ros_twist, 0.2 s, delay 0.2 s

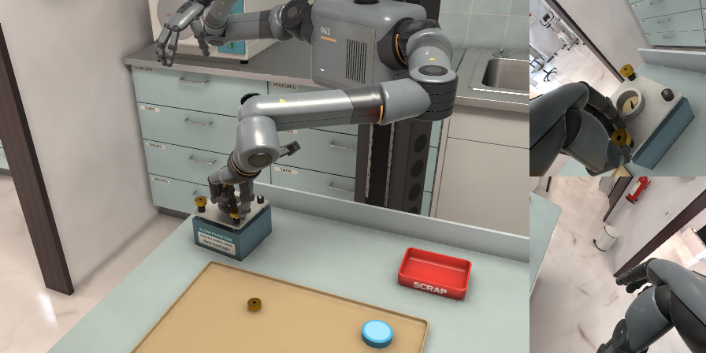R 478 -225 1188, 1 0 -100, 100 0 1, 96, tips 17 -13 122, 29 106 123, 6 107 125, -18 107 121. L 631 189 979, -1 1 -100, -5 100 1, 19, tips 17 -29 123, 25 -65 124, 6 -64 124, -13 -40 65. Base. Camera 1141 963 1570, -53 -70 -49, -78 62 -3

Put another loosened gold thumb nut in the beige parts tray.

right_twist: {linear: {x: 0.000, y: 0.000, z: 0.000}, angular: {x: 0.00, y: 0.00, z: 0.00}}
right_gripper: {position: 0.096}
right_thumb: {thumb_x: 0.000, thumb_y: 0.000, thumb_z: 0.000}
right_index: {index_x: 0.000, index_y: 0.000, index_z: 0.000}
right_middle: {middle_x: 0.000, middle_y: 0.000, middle_z: 0.000}
right_ring: {ring_x: 0.000, ring_y: 0.000, ring_z: 0.000}
left_twist: {linear: {x: -0.001, y: -0.005, z: -0.001}, angular: {x: 0.02, y: -0.02, z: 1.53}}
left_gripper: {position: 0.004}
left_thumb: {thumb_x: 0.007, thumb_y: -0.051, thumb_z: -0.016}
left_index: {index_x: -0.005, index_y: 0.025, index_z: -0.008}
left_middle: {middle_x: 0.000, middle_y: 0.028, middle_z: -0.011}
left_ring: {ring_x: 0.000, ring_y: 0.000, ring_z: -0.013}
cmd_vel: {linear: {x: 0.000, y: 0.000}, angular: {z: 0.00}}
